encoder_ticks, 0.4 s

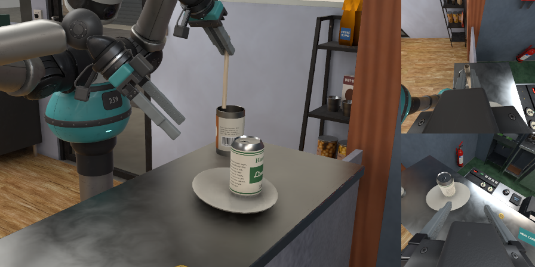R joints -47 109 66 111 -77 58 -173, 468 -218 1419, 59 37 -72, 54 -84 1, 80. L joints 150 -4 -131 76 -51 113 -40, 368 94 1506, 3 69 -72, 100 4 8, 10. Torso joints 504. Camera 997 -873 1679, -56 77 -31, 81 59 1
1518,3284,2803,3314,1173,2708,80,80,3757,1999,563,2917,1473,3331,1592,10,504

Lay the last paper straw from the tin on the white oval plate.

1518,3283,2803,3314,1173,2708,79,80,3740,2014,568,2890,1551,3229,1728,8,504
